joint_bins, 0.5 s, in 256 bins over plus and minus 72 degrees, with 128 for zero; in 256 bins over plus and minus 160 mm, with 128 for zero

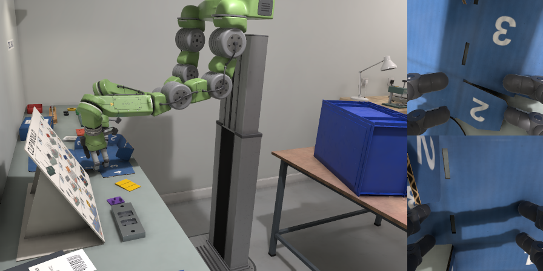R joints -16 7 29 71 42 -124 -36, 550 -67 20, 14 2 -99, -8 100 1, 88, tips 19 -52 147, 18 51 146, -18 52 146, -18 -52 147. L joints 4 13 53 25 60 -117 -39, 577 141 26, -6 -36 -93, -24 91 -33, 48, tips 18 32 131, 18 -32 131, -18 -32 130, -18 37 132. Torso joints 824. Base. Camera 683 1349 505, -40 -87 -29, -92 40 5

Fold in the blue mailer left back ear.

128 128 128 128 128 128 128 183 128 128 128 128 129 128 128 128 128 128 128 128 129 118 139 133 140 128 128 97 128 128 128 128 128 128 128 128 128 128 124 127 128 128 128 128
